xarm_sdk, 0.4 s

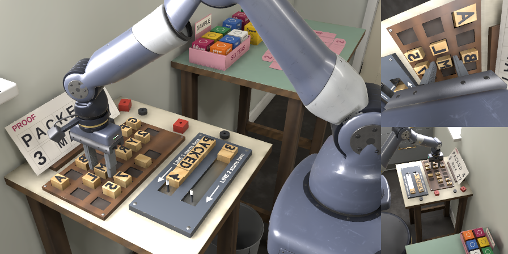R 556 175 29, 0 0 -100, 100 -1 0, 44. Base. Camera 37 655 607, 42 -71 -57, -86 -50 -1
arm.set_servo_cartesian([556.0, 175.4, 28.7, -179.9, 0.3, 89.6])
arm.set_gripper_position(339)
base.move(0.0, 0.0, 0.0)

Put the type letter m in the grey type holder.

arm.set_servo_cartesian([556.0, 175.4, 28.9, -180.2, 0.0, 89.6])
arm.set_gripper_position(205)
base.move(0.0, 0.1, 0.0)
